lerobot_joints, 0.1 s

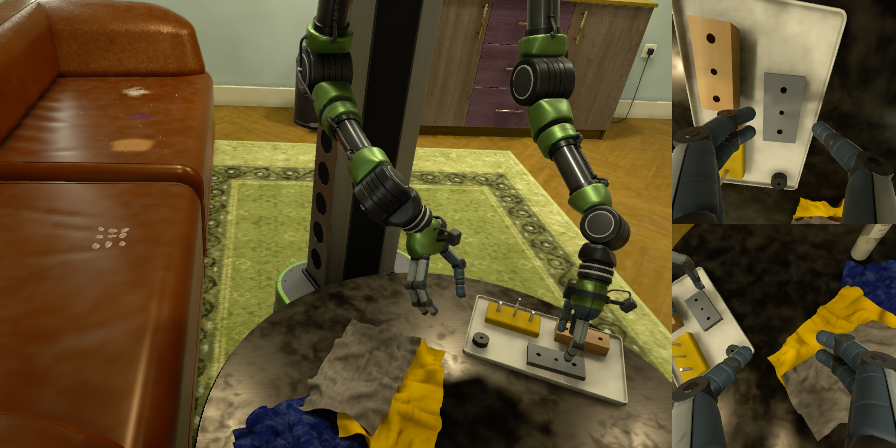R joints 7 -18 96 53 -69 43, 438 -161 650, 57 10 -82, 17 -99 0, 70, tips 0 -44 145, 12 43 146, -12 43 146. L joints -12 16 48 37 -36 120, 553 86 553, -1 1 -100, 69 -72 -2, 62, tips 0 40 145, 12 -39 146, -12 -39 146. Torso joints 563. Base. Camera 1006 -758 1284, -72 44 -53, 47 88 9
{"right_j1.pos": 7.4, "right_j2.pos": -18.5, "right_j3.pos": 96.3, "right_j4.pos": 52.9, "right_j5.pos": -68.9, "right_j6.pos": 43.3, "right_grip.pos": 55, "right_thumb_x.pos": 0.0, "right_thumb_y.pos": -44.2, "right_thumb_z.pos": 145.2, "right_index_x.pos": 11.5, "right_index_y.pos": 42.7, "right_index_z.pos": 146.4, "right_middle_x.pos": -11.5, "right_middle_y.pos": 42.7, "right_middle_z.pos": 146.4, "left_j1.pos": -11.5, "left_j2.pos": 16.4, "left_j3.pos": 47.8, "left_j4.pos": 37.1, "left_j5.pos": -36.5, "left_j6.pos": 120.1, "left_grip.pos": 49, "left_thumb_x.pos": 0.0, "left_thumb_y.pos": 40.1, "left_thumb_z.pos": 145.1, "left_index_x.pos": 11.5, "left_index_y.pos": -38.8, "left_index_z.pos": 146.4, "left_middle_x.pos": -11.5, "left_middle_y.pos": -38.8, "left_middle_z.pos": 146.4, "t1.pos": 562.7, "forward.pos": 0.0, "left.pos": 0.0, "turn_left.pos": 0.0}

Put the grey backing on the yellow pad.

{"right_j1.pos": 7.5, "right_j2.pos": -18.9, "right_j3.pos": 98.0, "right_j4.pos": 52.5, "right_j5.pos": -69.8, "right_j6.pos": 44.4, "right_grip.pos": 56, "right_thumb_x.pos": 0.0, "right_thumb_y.pos": -44.5, "right_thumb_z.pos": 145.2, "right_index_x.pos": 11.5, "right_index_y.pos": 43.1, "right_index_z.pos": 146.4, "right_middle_x.pos": -11.5, "right_middle_y.pos": 43.1, "right_middle_z.pos": 146.4, "left_j1.pos": -11.5, "left_j2.pos": 15.4, "left_j3.pos": 50.9, "left_j4.pos": 35.5, "left_j5.pos": -38.2, "left_j6.pos": 122.2, "left_grip.pos": 50, "left_thumb_x.pos": 0.0, "left_thumb_y.pos": 40.4, "left_thumb_z.pos": 145.1, "left_index_x.pos": 11.5, "left_index_y.pos": -38.9, "left_index_z.pos": 146.5, "left_middle_x.pos": -11.5, "left_middle_y.pos": -38.9, "left_middle_z.pos": 146.5, "t1.pos": 539.7, "forward.pos": 0.1, "left.pos": -0.1, "turn_left.pos": 0.0}
